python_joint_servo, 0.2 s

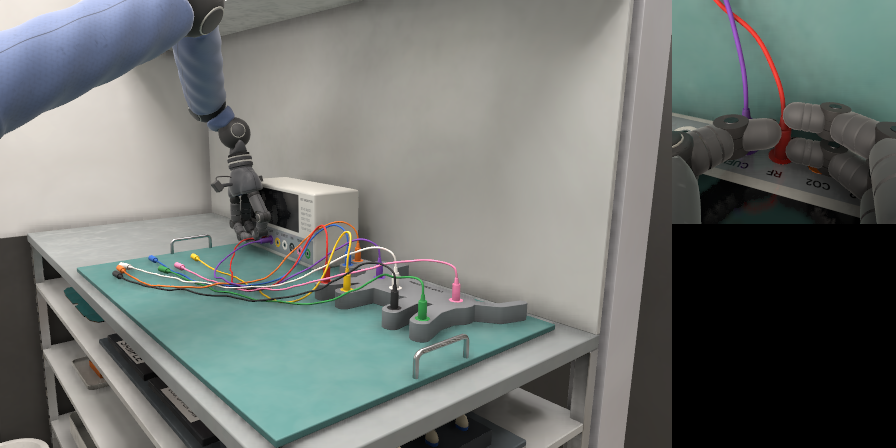R joints 121 1 -132 76 -74 34 79, 882 -34 935, -1 -25 -97, 24 94 -25, 2, tips 0 -14 158, 15 9 160, -15 13 161. Torso joints 554. Base. Camera -10 -1005 1230, 76 61 -19, 63 -78 0
arm.servo_j([2.104, 0.024, -2.305, 1.324, -1.291, 0.598, 1.372])
arm.gripper.move(0.002)
arm.move_thumb(0.000, -0.014, 0.158)
arm.move_index(0.015, 0.009, 0.160)
arm.move_middle(-0.015, 0.013, 0.161)
torso.move(0.554)
base.move(0.000, 0.000, 0.000)

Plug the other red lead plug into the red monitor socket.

arm.servo_j([2.104, 0.025, -2.304, 1.324, -1.291, 0.599, 1.373])
arm.gripper.move(0.011)
arm.move_thumb(0.000, -0.020, 0.158)
arm.move_index(0.015, 0.019, 0.160)
arm.move_middle(-0.015, 0.019, 0.160)
